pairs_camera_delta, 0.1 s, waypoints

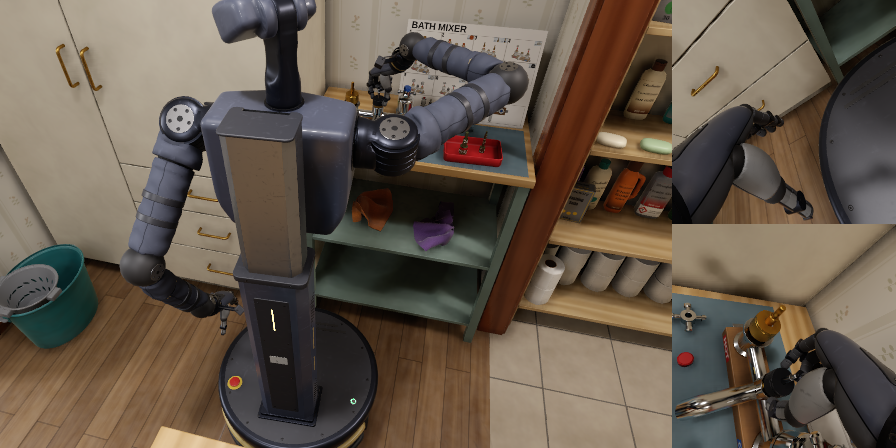R 134 -394 1450, -1 73 68, -60 -55 58, 25, tips 15 19 124, 16 75 125, 6 43 74, -10 41 66, -21 39 59. L -351 304 1519, -1 73 68, -16 67 -72, 96, tips 15 12 123, 21 -106 124, 4 -106 125, -13 -107 122, -28 -104 102. Base. Camera 1673, 1 -73 -68

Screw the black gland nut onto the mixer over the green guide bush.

R: position x=-1 y=+0 z=+1 rotation rx=+0.3 ry=-22.9 rz=-21.3 thumb thumb_x=+0 thumb_y=+0 thumb_z=+0 index index_x=-1 index_y=+1 index_z=+0 ring ring_x=+0 ring_y=+0 ring_z=+0 little little_x=+0 little_y=+0 little_z=+0 | L: position x=+0 y=+1 z=+0 | base forward=+0 left=+0 turn_left=+0.0
